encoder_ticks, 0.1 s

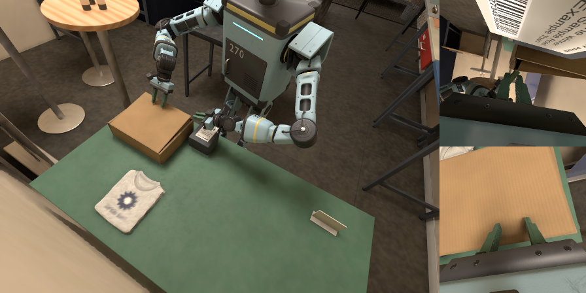R joints 58 49 -67 115 43 -73 47, 469 -206 132, 46 12 -88, 27 -96 1, 50. L joints 69 43 -100 112 -151 3 30, 378 -5 138, 24 -90 -36, 96 27 -2, 13. Torso joints 516. Base. Camera 856 548 900, -46 -36 -81, -72 69 10
2706,2604,1287,3356,2536,1218,2579,50,2832,2532,905,3317,335,2082,2394,13,516,0,0,2048

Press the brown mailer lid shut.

2699,2604,1284,3351,2529,1225,2578,50,2832,2532,905,3317,335,2082,2394,13,516,0,0,2048
